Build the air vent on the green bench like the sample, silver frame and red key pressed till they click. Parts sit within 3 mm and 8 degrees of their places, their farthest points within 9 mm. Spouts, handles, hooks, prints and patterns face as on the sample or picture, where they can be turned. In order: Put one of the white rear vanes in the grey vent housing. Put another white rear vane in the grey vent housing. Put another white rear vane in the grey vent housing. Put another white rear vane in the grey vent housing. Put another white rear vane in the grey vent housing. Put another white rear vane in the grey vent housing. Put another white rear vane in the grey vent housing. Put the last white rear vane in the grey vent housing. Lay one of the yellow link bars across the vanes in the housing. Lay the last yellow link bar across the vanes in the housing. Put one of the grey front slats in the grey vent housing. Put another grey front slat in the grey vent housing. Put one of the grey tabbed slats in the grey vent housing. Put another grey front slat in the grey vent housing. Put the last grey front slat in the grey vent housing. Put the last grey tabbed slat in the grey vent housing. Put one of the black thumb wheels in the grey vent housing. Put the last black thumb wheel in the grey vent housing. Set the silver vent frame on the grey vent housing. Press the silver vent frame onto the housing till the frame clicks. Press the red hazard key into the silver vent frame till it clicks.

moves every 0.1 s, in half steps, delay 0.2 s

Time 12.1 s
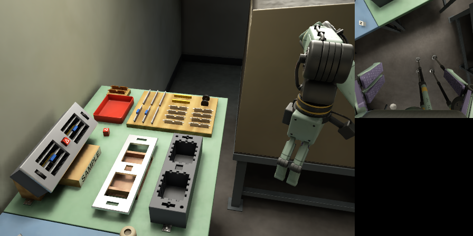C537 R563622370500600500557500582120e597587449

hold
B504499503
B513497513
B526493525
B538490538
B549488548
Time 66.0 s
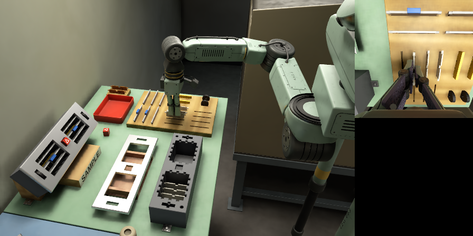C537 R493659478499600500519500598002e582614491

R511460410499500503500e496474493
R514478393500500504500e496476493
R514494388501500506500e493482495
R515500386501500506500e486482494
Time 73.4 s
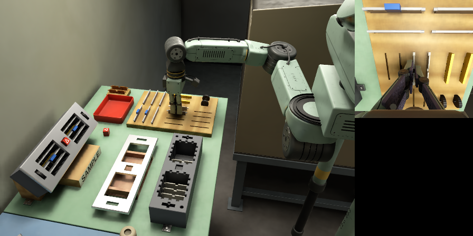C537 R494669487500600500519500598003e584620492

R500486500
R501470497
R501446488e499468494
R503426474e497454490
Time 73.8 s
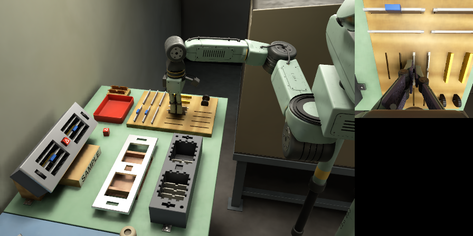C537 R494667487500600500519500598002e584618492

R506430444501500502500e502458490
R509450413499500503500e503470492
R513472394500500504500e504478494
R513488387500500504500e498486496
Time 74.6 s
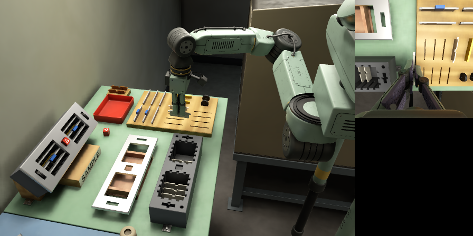C537 R498651455495600502519499598002e582606488

R512502392e462478490
R510506402499500503500e459478489
R508508429
R506512457e474508502
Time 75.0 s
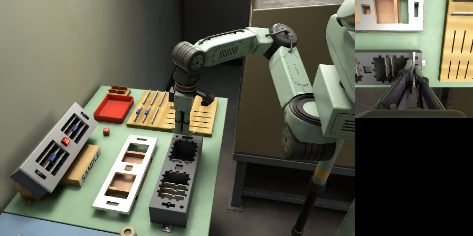C537 R501652432492600502519499598002e575601486

R502508481e483518506
hold
hold
hold
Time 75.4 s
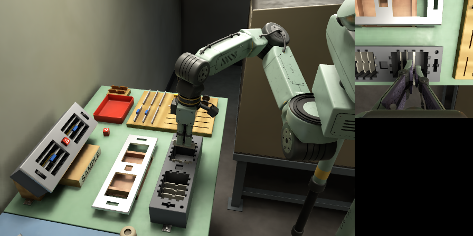C537 R502653424491600502519500598002e571602486

R498508501
R497516499
R499522498
R500522500
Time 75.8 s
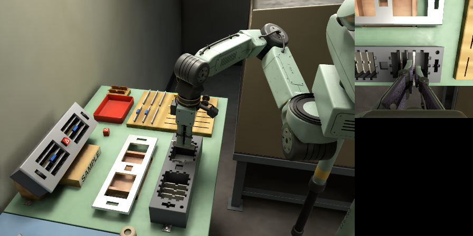C537 R501655424492600502519500598002e571603486

R502522499
R502520499
R500520500498500496500
R500524500498500492500
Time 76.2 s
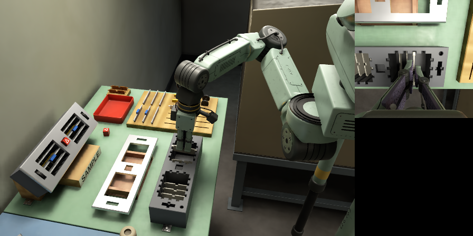C537 R502660424492600502519500598002e570605487

R498528501497500490500
R498530501497500488500
R498526501498500492500e486504498
R500520500
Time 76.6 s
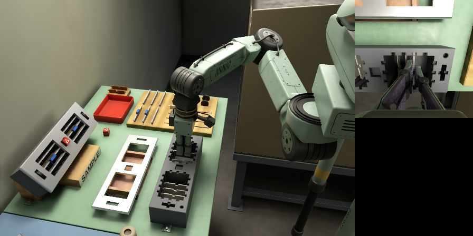C537 R501666424500600499519501598002e567607487

R500512500
R500508500
hold
hold
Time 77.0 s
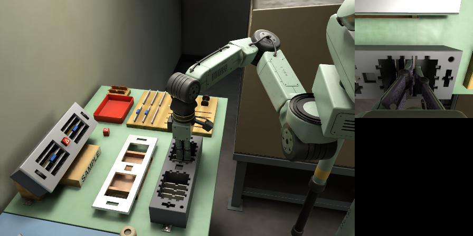C537 R501668424500600500519500598002e566608487

hold
R500500500500500500510
R500500500500500500503
R500492500
R500480500
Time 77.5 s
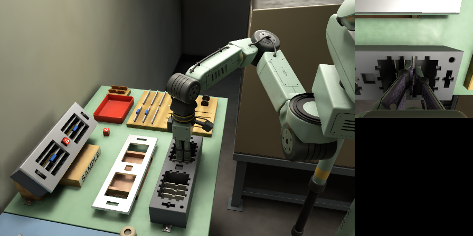C537 R501669424500600500519500598005e566608487

R499464498
R500450500
R499448512
R499458530
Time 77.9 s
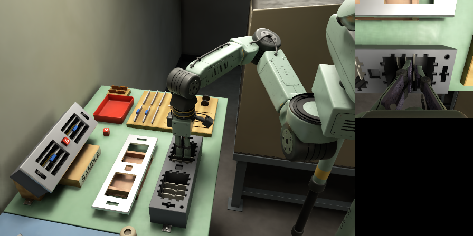C537 R501662424500600500519500598008e567606487

R496474555500500500506e534500506
R493488581e545510509
R492496602e548522512
R493500608e546524511
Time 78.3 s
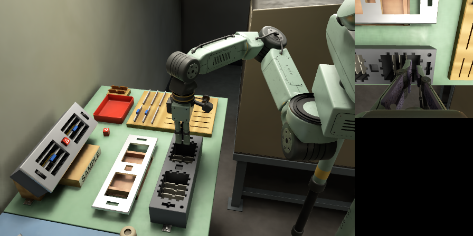C537 R500655435499600500519501598014e573606488

R492500611e540522509
R492500611e532518507
R491502609e527516505
R490502612e520514504
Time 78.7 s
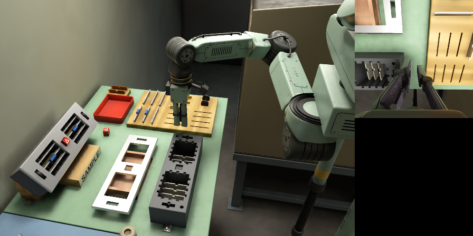C537 R499655458500600499519501598014e582611490

R490502612e512514503
R491506609e506516504
R493518599e502516504
R493532586e500520504
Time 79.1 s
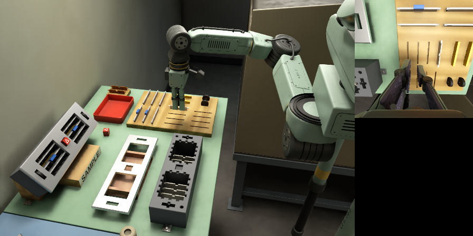C537 R497656484500600499519501598014e585614491

R494540561e500522504
R495538531e502518504
R498526510
hold
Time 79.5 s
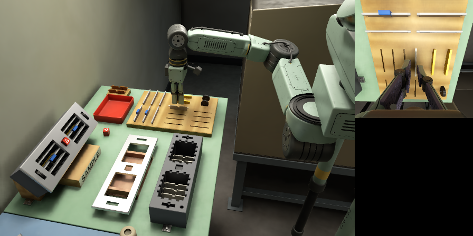C537 R496664495500600499519501598014e585618492

hold
hold
R499510498
R499520498
R500522500
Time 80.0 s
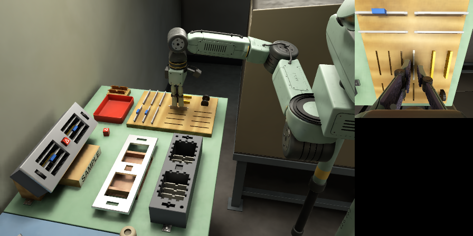C537 R496664495500600500519500598014e585619492

R500518500
R500512500
hold
R500502500
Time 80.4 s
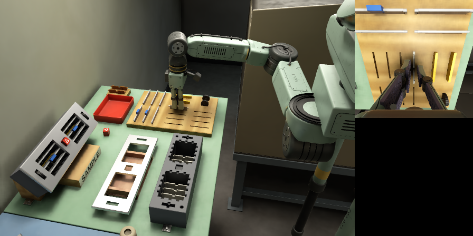C537 R496669495500600500519500598014e585621492

R500500500500500500486
hold
hold
hold
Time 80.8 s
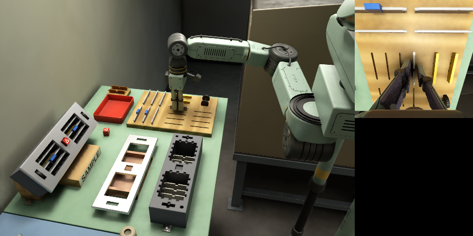C537 R496669495500600500519500598011e585622492

R500498500
R500490500
R499476498
R501452493
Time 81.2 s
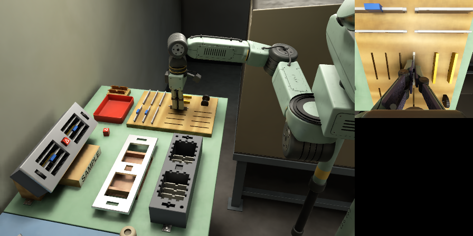C537 R496669495500600500519500598003e585621492

R503434483e496462493
R503432456e498458492
R506444430e503464492
R509466409504500503500e505474493
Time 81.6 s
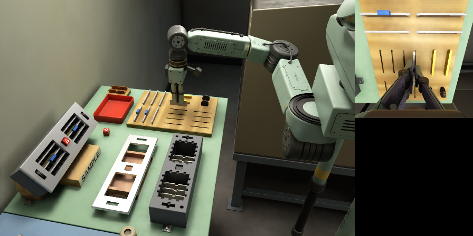C537 R496658492499600500519500598002e585615491

R511484399504500505500e506482495
R510496397504500505500e500484496
R511498395504500503500e491484495
R511502395502500504500e484484494
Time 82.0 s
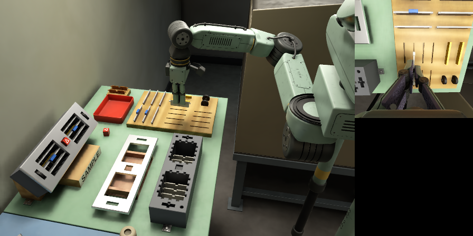C537 R498651473497600503519497598002e586610490

R509500395502500504500e479480494
R510500393504500503500e472474494
R511502395504500503500e463472489
R510504402502500504500e460472486
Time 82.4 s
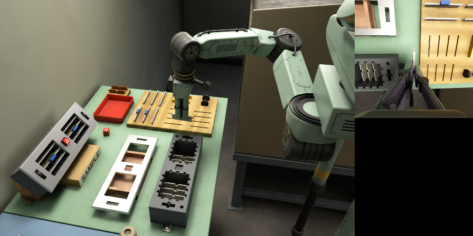C537 R500651451495600507519495598002e581605488

R508506416
R504508440
R502510468
R500508487500500500500
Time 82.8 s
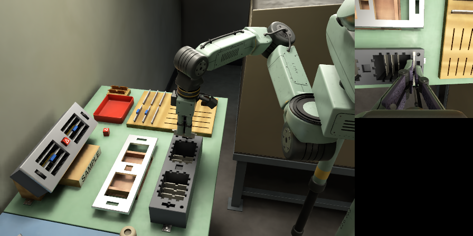C537 R502653431493599509520493598002e574600486

hold
hold
hold
R500506500
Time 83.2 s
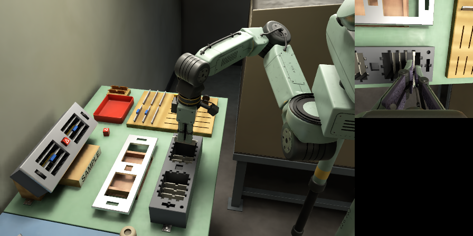C537 R502654429493599509520493598002e572600485

R502514499
R502522499
R500526500
R500522500
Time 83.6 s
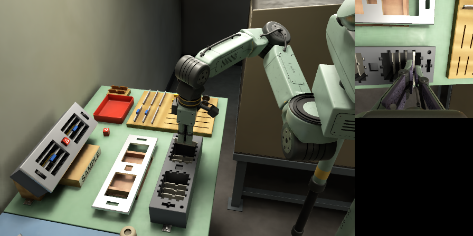C537 R503657429493599509520493598002e572601486

R502518499
R502520499500500496500
R500526500498500492500e488502499
R498530501497502488500
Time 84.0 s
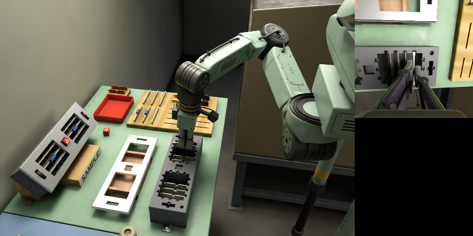C537 R503661429494599509519492598002e571603487

R497530499497500488500
R497526499498500492500
R499520498
R500514500
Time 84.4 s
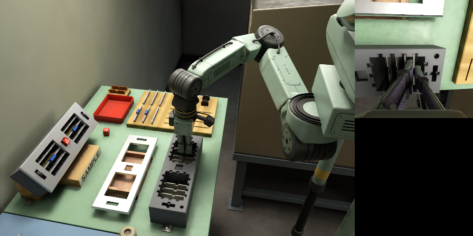C537 R502667429501600507519493598002e567604486

hold
R500502500
hold
hold
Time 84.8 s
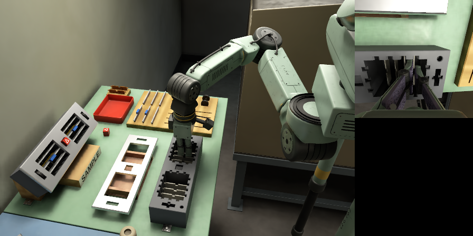C537 R502668429501600507519493598002e567605487

R499500498500500500510
R499500498500500500503
R500494500
R500484500
R501464502
R501446502
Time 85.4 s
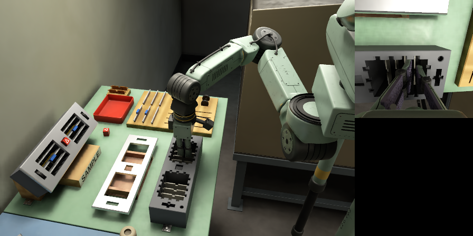C537 R502668428501600507519493598013e567605486

R501446511e514476493
R498458523
R497472548500500500509
R495486576498500501500
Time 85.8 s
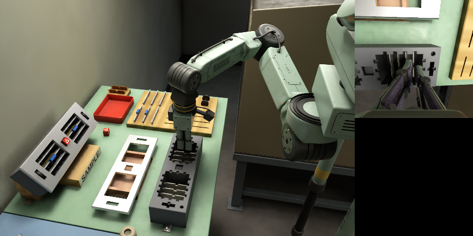C537 R502658430501600507519493598008e570601486

R496496596497500499500e552524515
R496500605496500500500e551526513
R496500609e546528511
R495500607498500501500e537526508
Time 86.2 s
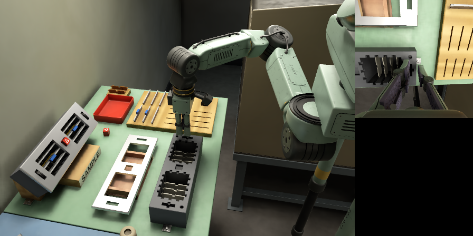C537 R501655446501600505519495598017e580606488

R494502605498500501500e529522506
R494500605498500501500e522518505
R495500607e515516504
R495500607498500501500e506514504
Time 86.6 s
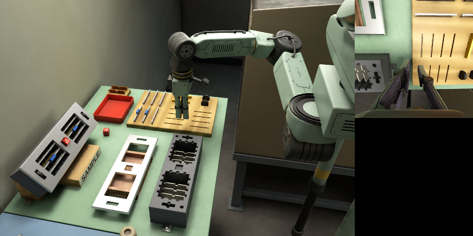C537 R500655472501600502519498598017e586611490

R492504606e502514504
R492508606498500501500e497514504
R493522595e491518504
R496538578e495522504
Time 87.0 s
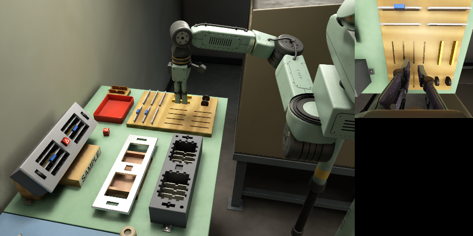C537 R499656495500600499519501598017e587614491

R496544551
R496536524
R496522506
R498510501
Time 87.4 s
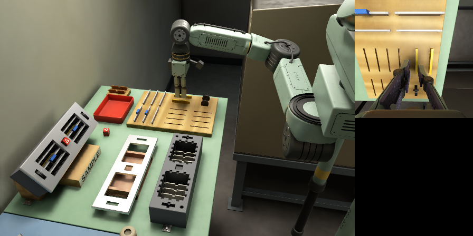C537 R498663506500600499519501598017e586619492

hold
hold
R500508500
R500516500
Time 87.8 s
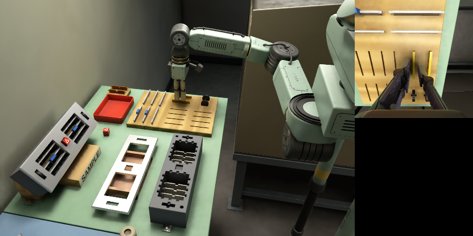C537 R498665507500600500519500598017e586620492

R500522500500502500500
R499518498
R500512500
R500506500
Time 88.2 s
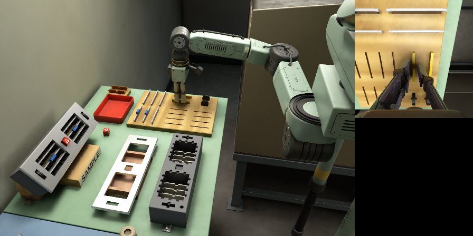C537 R498669507500600500520500598017e586622492

hold
R500502500500500500483
R500500500
hold
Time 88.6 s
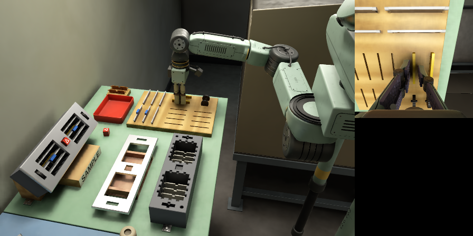C537 R498670507500600500520500598016e586622492

hold
hold
hold
hold
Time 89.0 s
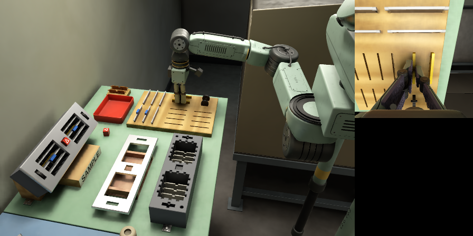C537 R498669507500600500520500598005e586622492

hold
R500498500
R500488500
R499472498
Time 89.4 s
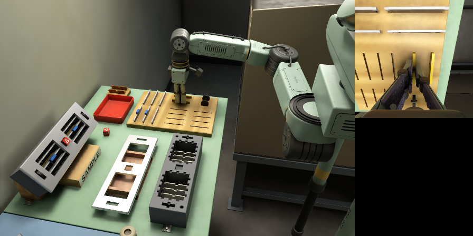C537 R498669507500600500520500598005e586622492

R499448489e497468495
R499430476e498458492
R499434447500498500500e498460492
R498450423498494501500e501468493
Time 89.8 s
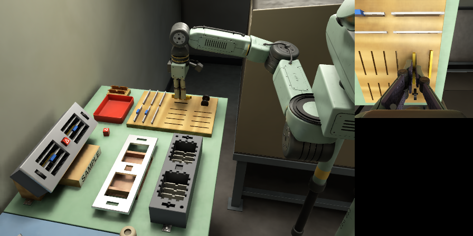C537 R498660504500600500520500598005e586617491

R497472421500482500500e506462490
R497488430500470500500e503470492
R497498430497462499500e498486496
R498502423497460499500e493498499
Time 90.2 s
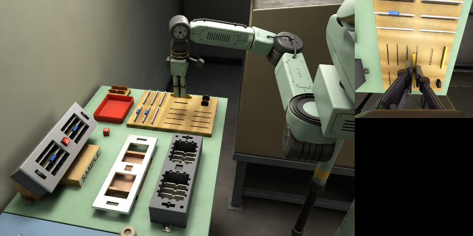C537 R498652489500600501508499600005e586609489

R498502419500462500500e489502501
R497500417500462500500e483504502
R496498419497462499500e479502502
R498500419497462499500e475498499
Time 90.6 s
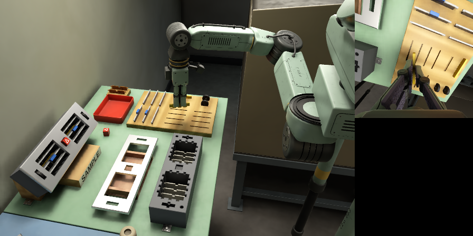C537 R497653472500600501479499598005e584609489

R497500417498460501500
R497500417500462500500
R496500419499462498500
R495500418499462498500e461496497
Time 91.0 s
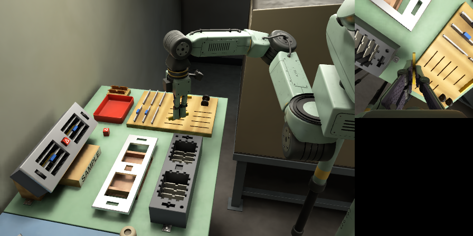C537 R497652455500600500453500588005e578609489

R498502419498462501500e459496493
R498500419498462501500e454500493
R498500419498462501500e448500490
R497500417500462500500e442496486
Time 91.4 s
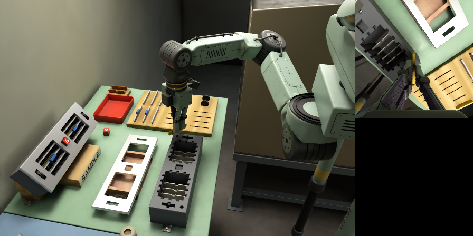C537 R496653435500600500428500569005e569609488

R497500417500460500500e441496484
R498500419499460498500e438498482
R498500419497462499500e438496477
R497500417498462501500
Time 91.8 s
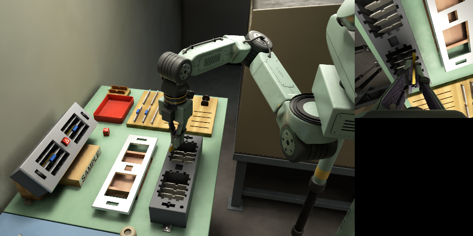C537 R495653418500600500411500545005e556608485

R498500419500462500500
R497500417500464500500
R496502411498476501500e431486456
R496508415498492501500e433496455
